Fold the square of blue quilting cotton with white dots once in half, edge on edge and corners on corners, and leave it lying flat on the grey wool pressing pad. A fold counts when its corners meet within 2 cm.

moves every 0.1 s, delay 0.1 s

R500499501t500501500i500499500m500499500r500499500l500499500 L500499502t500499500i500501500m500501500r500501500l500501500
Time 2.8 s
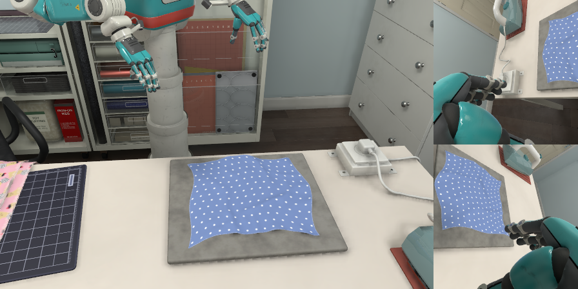C536 R460579423500600500576500436064t510492581i514569582m503570583r492570580l481569568e398546459 L515568450500600500423500564064t510508581i514431582m503430583r492430580l481431568e533535504

R502497500501500499500t500512501i500488501m500488500r500488500l500491504 L502498499500502500500t500488501i500512501m500512500r500512500l500509504
R505494499502500498500t500514501i500487501 L505496494500506500500t500486501i500514501r500512500
R509491497503500498500t500512500i500489500m500488500r500489500l500492503 L508494489499509500500t500488500i500511500m500512500r500511500l500508503
R512488496503500497500t500506500i500498500m500499500r500495500 L509493487499509500500t500494500i500501500m500501500l501505501
R513487496503500497500t502524495i500488498m500493499r500496500l500495501 L510492486499509500500t501476495i500512498m500508499r500504500l500505501
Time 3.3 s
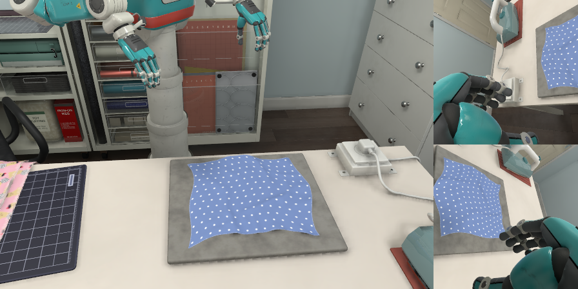C536 R464575421504600505577500436038t510508582i514556583m503557583r492556580l481558572e400547454 L519566444500600500432500573038t510492582i514444583m503443583r492444580l482443572e534533504

R513487496503500498500t501510499i500496500m500497500 L510492485499509500500t500490499i500504500m500503500l500503500
R513487496502500498500t502522493i500486498m500490499 L510492485499509499500t502478493i500514497m500510498
R513487495502500498500t499488501i500504500m500500501 L510492486500510499500t500512501i500496500m500499500r500501500
R513488496t499486502m500502500 L510492486500510500500t499514502
R513487496501501499500 L510492486499509500500t499516503i500492501m500496501
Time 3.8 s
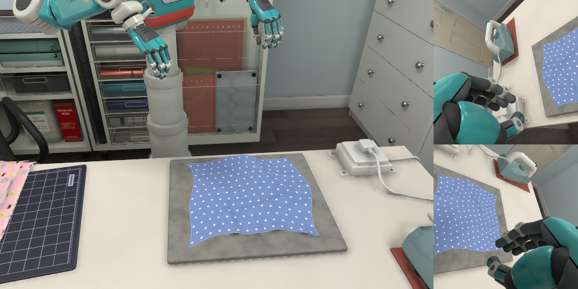C536 R471569419506599508577500436026t510515581i514550582m503552583r492554580l481555572e406548444 L524562436500600499445501583026t510485581i514450582m503448582r492446580l482445572e535529502

R513487496501505499500 L510492486499509500500
R513487496500511499500 L511492486499509500500
R513487497499515499500 L511492486499509500500
R513487497498517500500 L510492486499509500500
R513487496498517501500 L510492486499509499500
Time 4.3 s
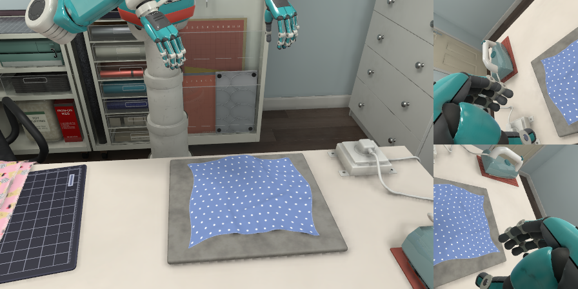C536 R478562416509599506562499421035t510509582i514553582m503554583r492554580l481555572e416551437 L530558428500600498459502591035t510491582i514447583m503446583r492446580l482445572e534525498

R513487496498517501500 L510492486500509499500
R514487496498517502500 L510492486500509500500
R514487497498517502500 L510492486499509500500
R514488498498516503500e529490480 L509493487499509500500
R514488500498515503500e517464461 L508493489499509500500
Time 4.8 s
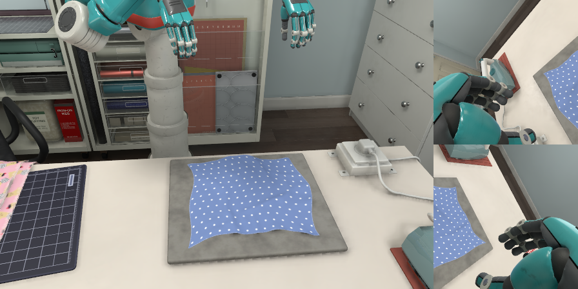C536 R487555413506600500533498405035t510509582i514553582m503554583r492554580l481555572e433551429 L536554418500600497477503597035t510491582i514447583m503446583r492446580l482445572e532522491

R510490499498516503500e510444453 L506494491500510500500
R505494498498517504500e512441462 L504496494500510499500
R501496498499514503500e511458478 L502497497499507499500
R499497500499507501500e506480492
R499499502500502500500
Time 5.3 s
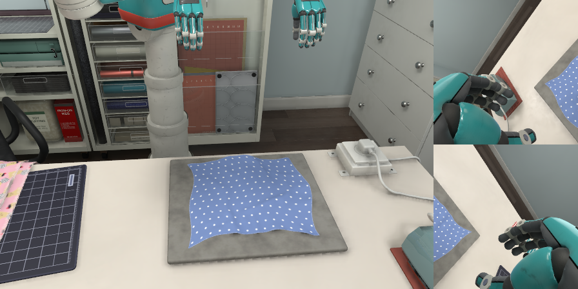C536 R488553411500600497511497401035t510509582i514553582m503554583r492554580l481555572e437529413 L538553415500600497489503599035t510491582i514447583m503446583r492446580l482445572e529520487

hold
R500499502
hold
hold
L499499505
L498499506
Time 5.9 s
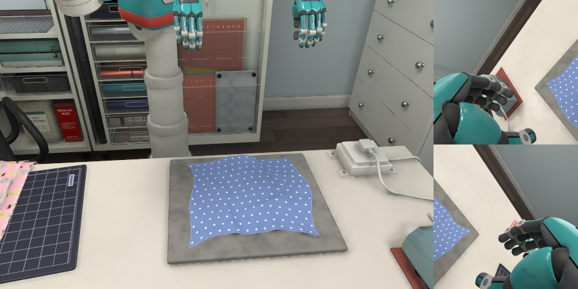C536 R488553411501600497511497401035t510509582i514553582m503554583r492554580l481555572e437529413 L537553416500600497488503599035t510491582i514447583m503446583r492446580l482445572e529520488

hold
hold
L499499502
hold
R500501502 L499500503
R500504502e502506500 L499504503e498505497
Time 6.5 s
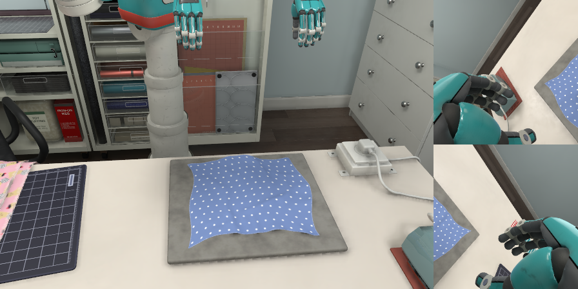C536 R488553411501600497512497401035t510509582i514553582m503554583r492554580l481555572e437529413 L537553416500600497488503599035t510491582i514447583m503446583r492446580l482445572e529520488

R500509502e502510499 L499509503e498512497
R500513501e502514499 L499513502e498519497
R500517501e502518499 L499517502e498523497
R499521502e502521499 L499521503e498525497
R499524502e501522499 L500524503e498527497
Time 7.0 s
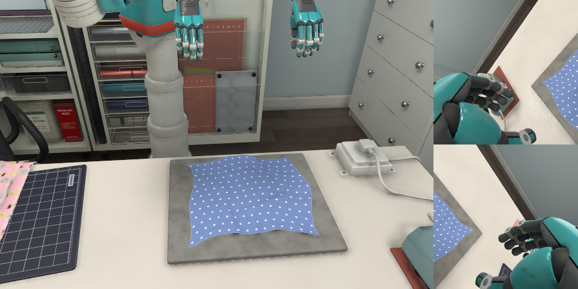C536 R488562411501600497512497401035t510509582i514553582m503554583r492554580l481555572e437537413 L537562416500600497488503599035t510491582i514447583m503446583r492446580l482445572e529531488

R500526502e501522499 L500526503e497528497
R500522502e502520499 L499522503e498525497
R499519501e502519499 L499519502500500500500e499521497
R499519501e502519498 L499519502e499522497
R500520501e502520498 L499520503e499524497
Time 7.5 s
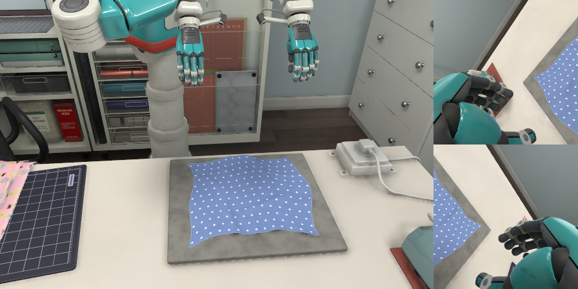C536 R488573411501600497512497401035t510509582i514553582m503554583r492554580l481555572e437548412 L537573416500600497488503599035t510491582i514447583m503446583r492446580l482445572e529544488

R500519502e503520499 L499519503e500523498
R499520502e502520499 L499520502e500522497
R499519502e502520498 L499520502e500522497
R500520502e503520498 L499521503e500524497
R500520502e503520498 L500520503e500523498
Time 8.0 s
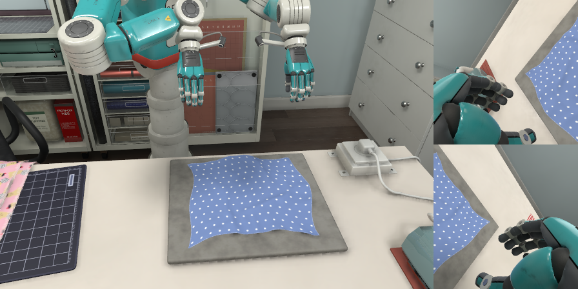C536 R488584411501600497512497401035t510509582i514553582m503554583r492554580l481555572e437558412 L537584416500600497488503599035t510491582i514447583m503446583r492446580l482445572e530557488

R500521501e502520499 L500520502e499523497
R499519501e502519498 L499518502500500500500e500521497
R499519502e502520498 L499519502e500522497
R500521502e503520498 L499521502e500524498
R500522501e502521498 L499522502e500525498
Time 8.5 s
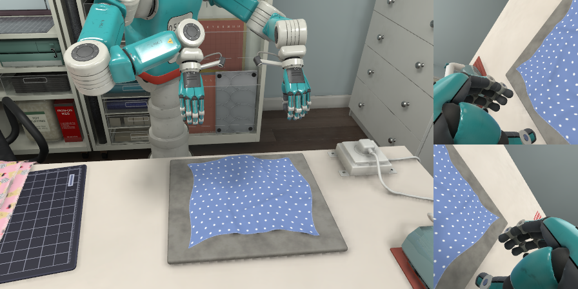C536 R488595411501600497512497401035t510509582i514553582m503554583r492554580l481555572e438569411 L537595416500600497488503599035t510491582i514447583m503446583r492446580l482445572e530570487

R499521501e502521498 L500521502e500524498
R499520502e502520498 L500520503e500524498
R500520502e503519498 L499520503e500523498
R500519501e503519498 L499520502e500522498
R500518501e503519498 L499518502e501522497
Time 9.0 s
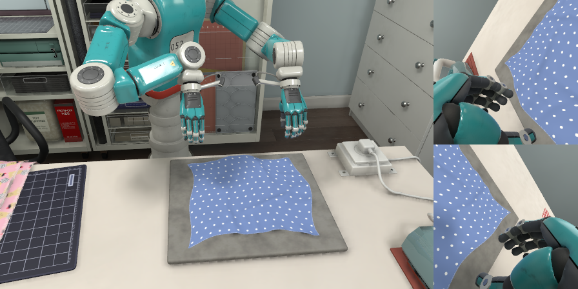C536 R488608411501600497511497401035t510509582i514553582m503554583r492554580l481555572e438579410 L537608416500600497488503599035t510491582i514447583m503446583r492446580l482445572e531583487

R500520502e503520498 L499519502e500523497
R499520502e502519498 L500519502e500523497
R499519501e502518498 L499520502e500523497
R500518501e503518497 L499518502e501522497
R500517502e503518497 L499516502e501522497
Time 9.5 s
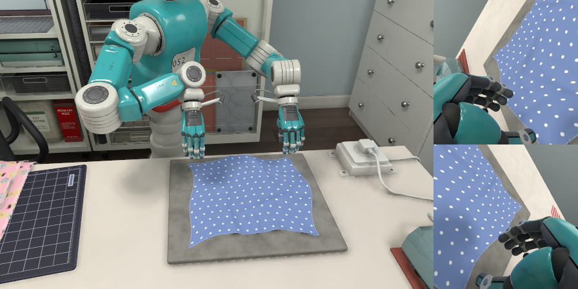C536 R488619411501600497512497401035t510509582i514553582m503554583r492554580l481555572e438589408 L537619416500600497488503599035t510491582i514447583m503446583r492446580l482445572e532596487

R499513502e503517497 L500513502e501521496
R499509501e503513498 L499509502e500515497
R500505501 L499504502e499508497
R500501502
hold
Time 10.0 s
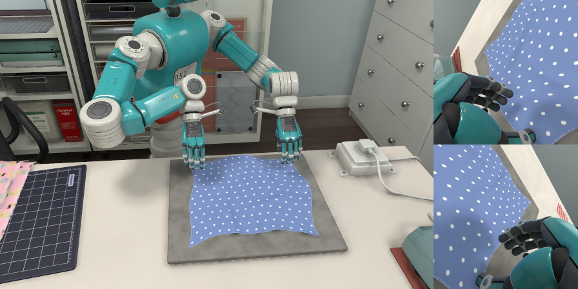C536 R488623411501600497512497401035t510509582i514553582m503554583r492554580l481555572e439595408 L537623416500600497488503599035t510491582i514447583m503446583r492446580l482445572e532603486

hold
hold
R500512501 L502512500
R500523501 L504523499500501500500
R500521501500501500500 L503522500
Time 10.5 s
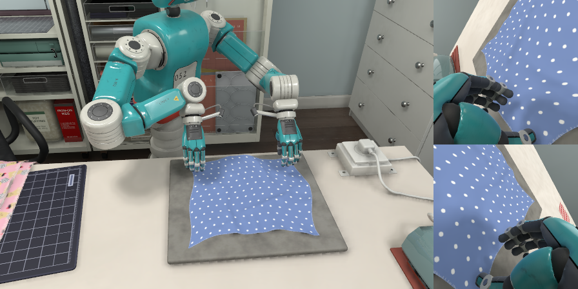C536 R488629411501600497511497401035t510509582i514553582m503554583r492554580l481555572e438596408 L538629415500600497489503599035t510491582i514447583m503446583r492446580l482445572e531604486

R500514501 L501514501
R500507501 L500507502
L500506501
Rt500498501m500499500
hold
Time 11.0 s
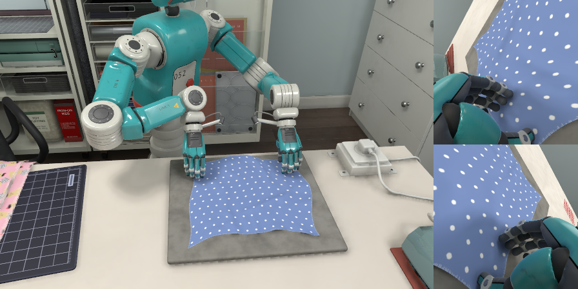C536 R488630412501600498511498401034t510509581i514553582m502554582r492554580l481555572e438597409 L538630416500600498489503599035t509491582i514447583m503446583r492446580l482445572e530605486

R500505500499500501500t500504501i500495500m500495500r500495500l501496500 Lt501495501i500505500m500505500r500505500l500506500
R500504501 L500504501499500500500
R499503500i500495500r500495500 L500503501t500495500i500505500m500505500r500505500l500506500
R499503500t501504500i500496500m500496500r500495500l500497500 L500503501i500505500m500505500r500505500l500506500
Rt501500500i500496500m500496500r500495500 Li500505500m500505500r500505500l500506500
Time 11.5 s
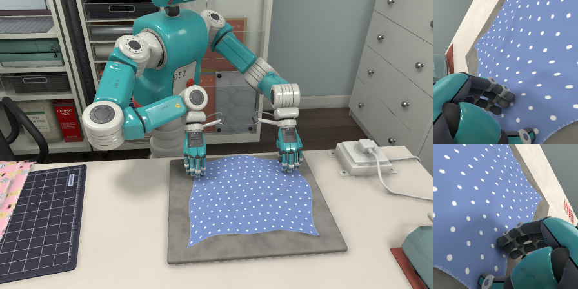C536 R489630412500600498511498401028t509510582i514547582m502549582r492548580l482550572e439598408 L539630416500600497489503599028t510491582i514453583m503453583r492453580l481453572e531605486

Ri500496500m500496500r500495500l500497500 Lt500495500i500505500m500505500r500505500l500505500
Ri500496500m500496500r500494500l500497500 Lt500499500i500505500m500505500r500505500l500505500
Ri500496500m500496500r500494500l500497500 Li500505500m500505500r500505500l500505500
Ri500495500m500496500r500494500l500496500 Lt500499500i500505500m500505500r500506500l500505500
Ri500495500m500496500r500494500l500495500 Li500505500m500505500r500506500l501505500
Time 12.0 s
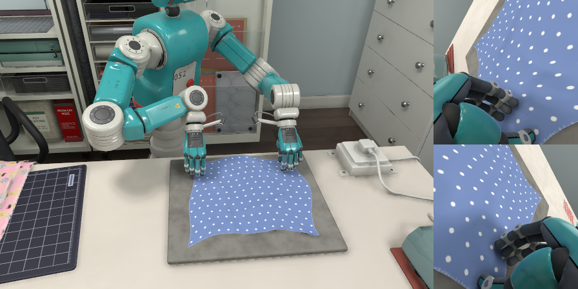C536 R489630411500600497511497401024t509509582i514544583m502542582r492539581l482545573e439598408 L539630415500600497489503599021t510491582i514461583m503460583r492461581l481461572e531605486

Ri500494500m500496501r500494500l500494500 Li500505500m500505500r500506500l501505500
Ri500498499m500496500r500494500l500494500 Li500506500m500505500r500506500l500505500
Rm500495500r500494500l500494500 Li500506499m500506500r500506500l500505500
Rm500494499r500495499l500494499 Li500506498r500505499l501504500
Rm500495500l500494499 Lm500506499
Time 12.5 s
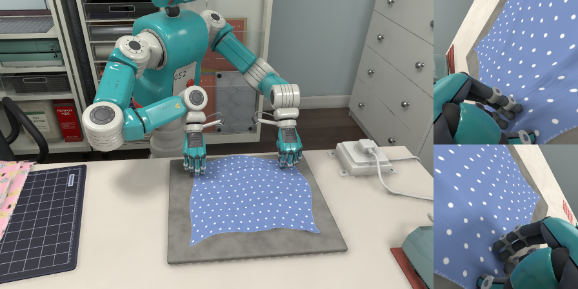C536 R489630411500600497511497401020t509509582i514541582m502536583r492530581l482536572e439598408 L539630415500600497489503599014t510492582i514469582m503467583r492470581l482469572e531605486

Ri500501500m500495500l501495500 Lt500494500i499500500m500501500
Rm500495500l501496500 Lt501488499i499501500m500501499r500501500
Rm500495500 Lt501484497i499504498m500502498
Rt501506500i500499500m501500500r500503500l500502500 Li500505498
Rt501512499i500496499m501500499l500502500 Lt501486497i500504498m500503499
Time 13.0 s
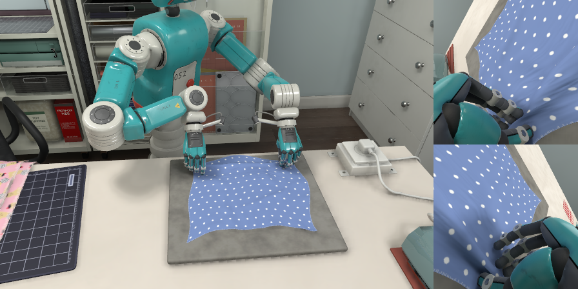C536 R489630412500600497511497401016t509510582i514542582m503530582r492529580l482531572e439598408 L539630416500600497489503599001t510483581i513473580m503471581r492472580l483470572e531605486

Rt502515498i499494499m500499499
Rt502515498 Lt501490498i499504498m501503500
Rr500499500l500499500
Rt502513498i500497500m500497500r500497500l500498500 Lt501490498
Ri500497499
